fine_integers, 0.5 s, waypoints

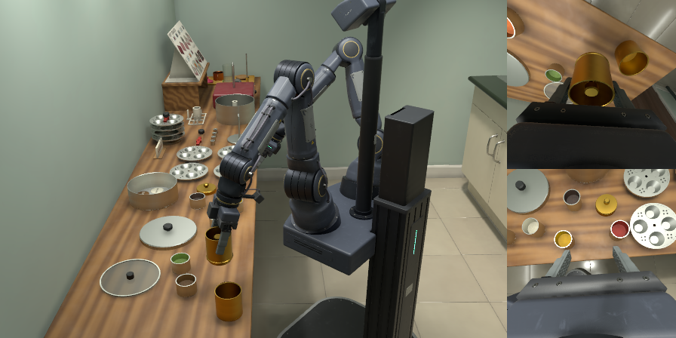R 390 82 146, 43 38 -82, 66 -76 0, 80. L 102 546 161, 15 25 -96, -86 52 -1, 72. Base. Camera -790 1336 949, 62 -66 -43, -74 -67 -3
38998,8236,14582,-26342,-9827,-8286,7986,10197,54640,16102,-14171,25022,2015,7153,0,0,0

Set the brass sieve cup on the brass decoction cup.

38959,8305,14591,-26345,-9827,-8292,7986,1768,60514,14856,-15719,24235,2339,5998,-20,10,-2
